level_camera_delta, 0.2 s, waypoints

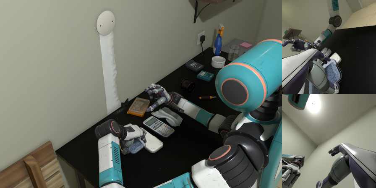R 27 759 996, -77 0 -63, -1 -100 0, 92, tips 15 -6 122, 24 100 120, 6 101 123, -9 31 78, -18 32 70. L -30 882 837, 4 98 21, -77 17 -62, 72, tips 15 -3 123, 24 -91 123, 7 -91 123, -8 -28 66, -16 -31 58. Camera 959, -1 59 81, 100 1 0

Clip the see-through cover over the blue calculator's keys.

R497500497500499500501t500500500i500500501m500500500r500500499l500500501 L503487507513498486485t502464494i499520501m499519498r500500498l500500499
